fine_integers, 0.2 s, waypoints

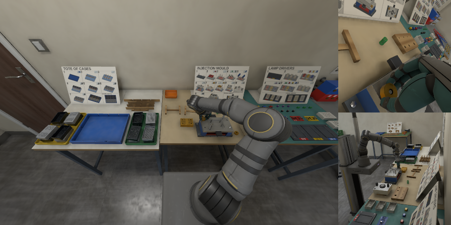R 489 -70 93, 0 0 -100, 30 -95 0, 19, tips 12 23 104, 20 55 105, 6 55 105. Base. Head 0 48. Camera 18 159 675, 67 0 -74, 0 -100 0
48866,-6966,9279,31040,4837,-5,1941,1217,2279,10416,2022,5488,10474,576,5473,10495,0,0,0,4,8375

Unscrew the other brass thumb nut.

48723,-6934,9268,27895,14434,0,538,1518,4390,9713,1815,4603,10183,520,4413,10063,-7,-37,2,23,8393
